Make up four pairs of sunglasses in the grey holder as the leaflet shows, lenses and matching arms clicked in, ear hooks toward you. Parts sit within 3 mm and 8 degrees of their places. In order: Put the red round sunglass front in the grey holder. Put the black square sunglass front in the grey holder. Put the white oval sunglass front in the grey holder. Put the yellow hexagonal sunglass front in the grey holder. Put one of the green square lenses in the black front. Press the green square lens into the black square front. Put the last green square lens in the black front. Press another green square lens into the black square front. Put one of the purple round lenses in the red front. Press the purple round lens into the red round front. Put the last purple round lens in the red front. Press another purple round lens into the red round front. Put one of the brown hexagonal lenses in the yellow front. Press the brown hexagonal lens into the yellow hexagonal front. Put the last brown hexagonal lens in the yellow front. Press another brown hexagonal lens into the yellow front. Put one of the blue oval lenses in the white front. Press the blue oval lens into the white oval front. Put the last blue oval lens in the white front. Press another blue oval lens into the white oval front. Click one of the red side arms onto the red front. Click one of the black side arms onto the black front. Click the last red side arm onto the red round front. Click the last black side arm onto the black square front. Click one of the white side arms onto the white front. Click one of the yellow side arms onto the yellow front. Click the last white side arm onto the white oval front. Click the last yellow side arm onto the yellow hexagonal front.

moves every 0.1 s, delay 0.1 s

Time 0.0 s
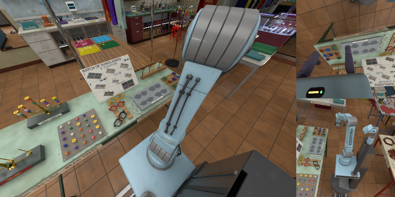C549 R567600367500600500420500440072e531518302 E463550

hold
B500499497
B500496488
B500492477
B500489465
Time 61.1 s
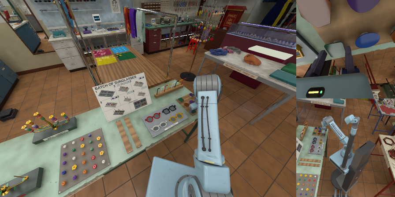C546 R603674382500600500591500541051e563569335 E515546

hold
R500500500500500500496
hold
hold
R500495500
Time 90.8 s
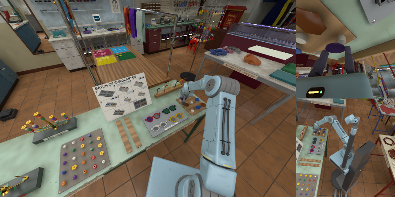C546 R572668409503594534400500508046e566564331 E515546

R454503472499524500500
R453503472499524500500
R454503472499524500500
R453503471499524499500
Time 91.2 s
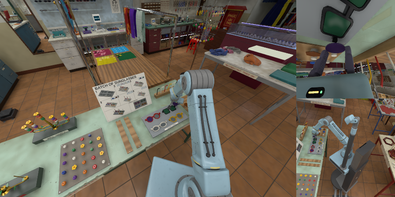C546 R552669397515594531410500543046e537559328 E515546

R450503470499525499500
R448504469500525500500
R448504468500526500500
R451504470499525500500
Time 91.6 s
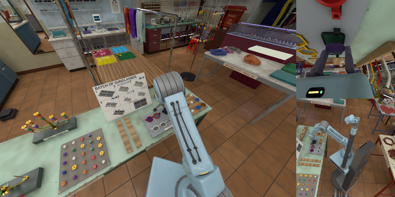C546 R531670384525594523432500574046e508560318 E515546

R463503478499518500500
R478502486499511500500
R490501493
R497501499500501500500
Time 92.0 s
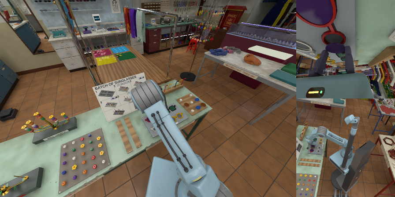C546 R517671375530594516452501588046e497562312 E515546

hold
hold
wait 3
R500502499
R500505499500500499500
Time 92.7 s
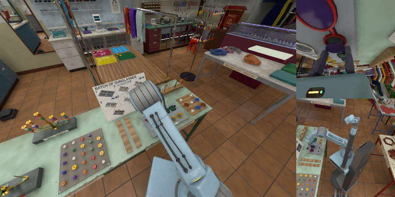C546 R517671376530594516452500588046e497563313 E515546

R500508499
R499508500
R500506500
R500504500
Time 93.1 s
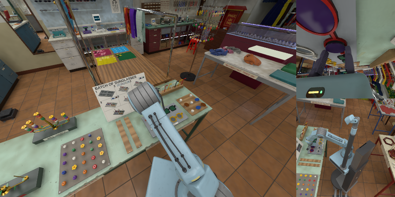C546 R517674375531594516452501588046e496565313 E515546

hold
R500501500
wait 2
R500501500500500500510
R500501500500500500505
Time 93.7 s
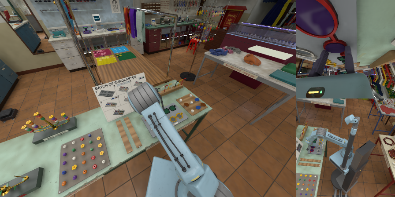C546 R517675375531594516452501588046e496565314 E515546

hold
hold
R500499499
R501495499499500501500
R502493495496500507500
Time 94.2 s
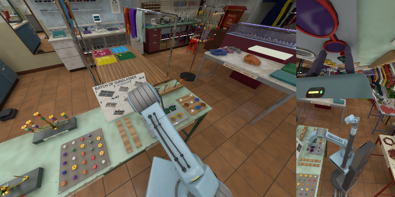C546 R517675375531594516452501588051e496564313 E515546

R505495488491501516500
R507498485489500520489e556479518
R505503487490500519500
R501507491493500514500
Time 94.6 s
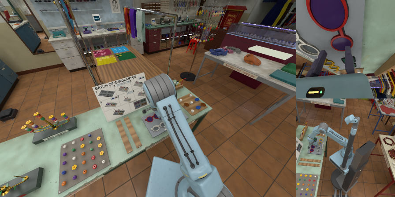C546 R519673370510599504452501588042e516557320 E515546

R501508496497500507500
R501506499
R500504500
hold
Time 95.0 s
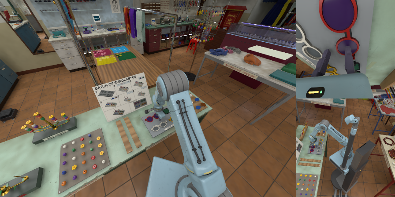C546 R519676369500600500452500588040e522557323 E515546

hold
R500505500
R500508500
R500511500
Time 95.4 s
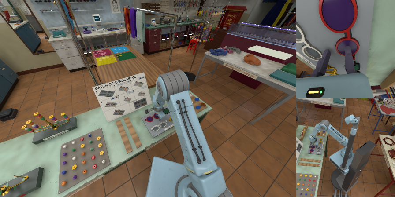C546 R519676369500600500452500588040e521557323 E515546

R500514500
hold
hold
R500505500
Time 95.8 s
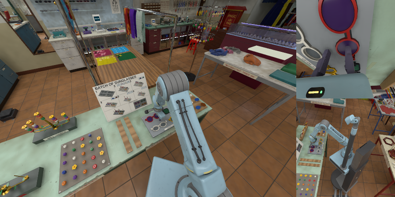C546 R519677369500600501452499588040e521558324 E515546

R502497501
R509487505
R520479510
R537483519
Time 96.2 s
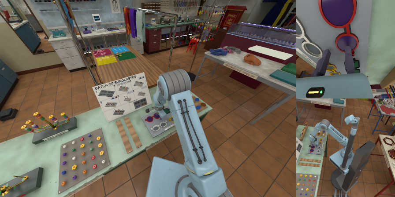C546 R523671371500600500452500588040e524555322 E515546

R551492526500500500510
R557497529
R557497530
R557496530
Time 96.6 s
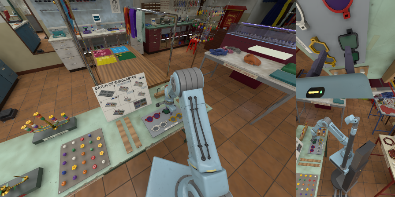C546 R547669383500600500452500588050e539558328 E515546

R557497529
R557497529
R556497529
R553496528
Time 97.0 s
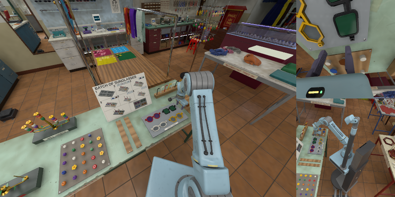C546 R572667395500600499452500588050e555565334 E515546

R548497525
R532499517
R515500508
R503499502
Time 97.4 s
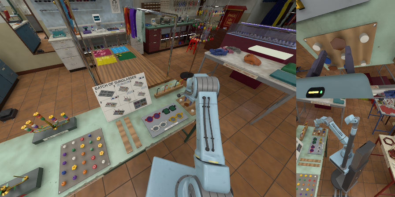C546 R586666402500600499452500588050e563572337 E515546

hold
R500500500
hold
R500500500500499500500
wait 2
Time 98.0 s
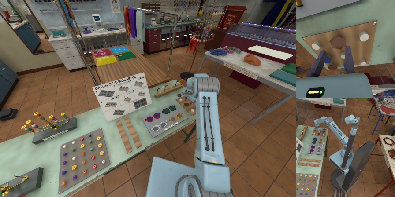C546 R586666402500600500452500588050e564572337 E515546

R500505500
R500511501
R500515501
R500516500
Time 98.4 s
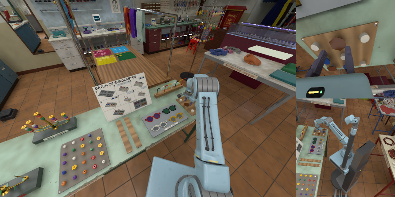C546 R586668403500600500451500587050e564574337 E515546

R500513500
R500508500
R500503500
hold
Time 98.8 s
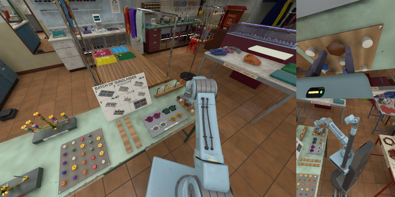C546 R586674403500600500451500587050e564577339 E515546

R500501500
hold
R500500500500500500490
hold
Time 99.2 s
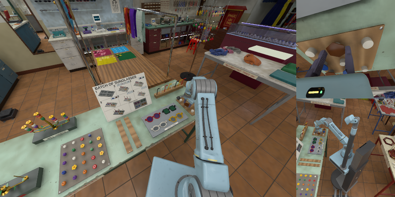C546 R586674403500600500451500587050e564577339 E515546

hold
hold
hold
R500500500500500500496
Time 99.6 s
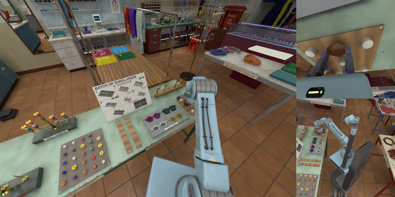C546 R586674403500600500451500587043e564577339 E515546

hold
hold
R500495500
R499489499
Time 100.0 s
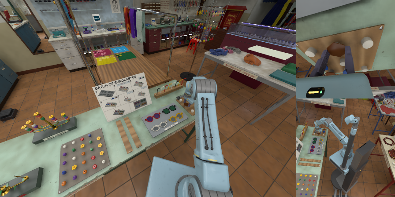C546 R586673403500600500452500587043e564576339 E515546

R493484493
R485484485
R472491472
R461500461
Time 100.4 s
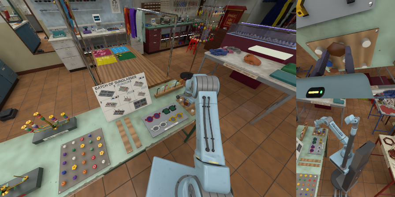C546 R580668396500600500451500587043e559567334 E515546

R456505455
R456506455
R456506455
R457505457499501500500
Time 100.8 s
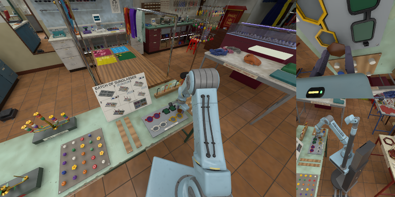C546 R561670377500600500452500588043e548555327 E515546

R466504465
R477503476
R489502488
R496501497
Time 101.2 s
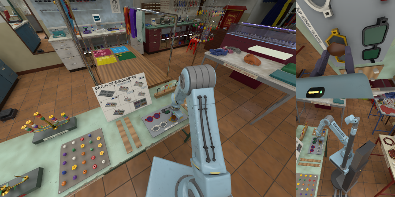C546 R550671366500600500452500588043e542551323 E515546

hold
hold
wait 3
R500502500
R499505499
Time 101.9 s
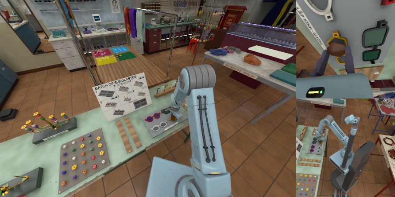C546 R549672366500600499452501588043e542552323 E515546

R499507499
R499508500499500500500
R500507500
R500505500
